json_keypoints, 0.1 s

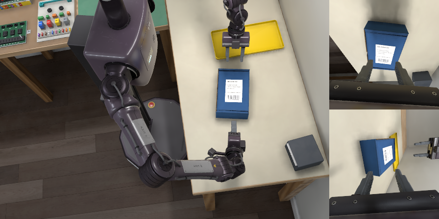R 477 -179 149, -8 90 -43, -4 43 90, 50. L 448 128 201, 4 -42 -91, 100 8 0, 50. Base. Camera 467 -683 1561, -19 36 -91, 98 17 -14
{"right": {"points": [486.1, -286.9, 200.3, 477.9, -193.6, 117.5, 475.5, -163.9, 180.7]}, "left": {"points": [444.2, 178.5, 309.1, 483.2, 130.5, 200.5, 413.8, 124.8, 200.5]}, "base": [0.0, 0.0, 0.000]}

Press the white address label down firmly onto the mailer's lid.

{"right": {"points": [486.3, -287.3, 199.6, 478.2, -194.0, 116.9, 475.7, -164.3, 180.1]}, "left": {"points": [444.6, 177.7, 308.5, 483.5, 129.9, 199.8, 414.1, 124.1, 199.8]}, "base": [-0.1, -0.1, 0.000]}
